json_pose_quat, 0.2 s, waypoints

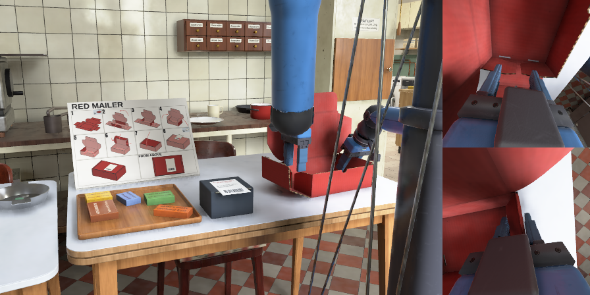R 499 -192 803, 52 10 -85, 17 -98 -1, 36. L 434 32 843, 1 0 -100, -99 -13 -1, 62. Base. Camera -668 563 1165, 94 -25 -22, -26 -97 0
{"right": {"position": [0.499, -0.192, 0.803], "rotation": [0.028, -0.957, -0.083, -0.275], "gripper": 0.036}, "left": {"position": [0.434, 0.032, 0.843], "rotation": [0.002, -0.752, 0.659, -0.002], "gripper": 0.062}, "base": [0.000, 0.000, 0.000]}

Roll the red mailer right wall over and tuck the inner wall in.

{"right": {"position": [0.500, -0.196, 0.785], "rotation": [0.030, -0.958, -0.082, -0.273], "gripper": 0.010}, "left": {"position": [0.434, 0.032, 0.845], "rotation": [-0.003, -0.754, 0.657, 0.000]}, "base": [0.000, -0.001, 0.000]}
